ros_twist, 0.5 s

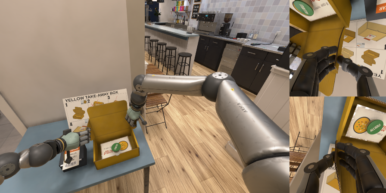R 667 -162 183, 29 6 -96, -30 95 -3, 0, tips 0 -8 144, 23 6 146, 0 7 146, -23 8 146. L 660 106 199, 69 -52 -51, 54 83 -11, 0, tips 0 6 141, 23 -9 145, 0 -9 145, -23 -9 145. Base. Camera 136 -31 733, 77 -29 -56, -35 -94 0

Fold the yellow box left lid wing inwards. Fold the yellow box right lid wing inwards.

right_twist: {linear: {x: -0.028, y: 0.026, z: -0.014}, angular: {x: 0.08, y: -0.22, z: -0.51}}
right_gripper: {position: 0.000}
right_thumb: {thumb_x: 0.000, thumb_y: 0.000, thumb_z: 0.000}
right_index: {index_x: 0.000, index_y: 0.000, index_z: 0.000}
right_middle: {middle_x: 0.000, middle_y: 0.000, middle_z: 0.000}
right_ring: {ring_x: 0.000, ring_y: 0.000, ring_z: 0.000}
left_twist: {linear: {x: -0.034, y: -0.032, z: -0.019}, angular: {x: -0.11, y: -0.23, z: 0.36}}
left_gripper: {position: 0.000}
left_thumb: {thumb_x: 0.000, thumb_y: 0.000, thumb_z: 0.000}
left_index: {index_x: 0.000, index_y: 0.000, index_z: 0.000}
left_middle: {middle_x: 0.000, middle_y: 0.000, middle_z: 0.000}
left_ring: {ring_x: 0.000, ring_y: 0.000, ring_z: 0.000}
cmd_vel: {linear: {x: 0.000, y: 0.000}, angular: {z: 0.000}}
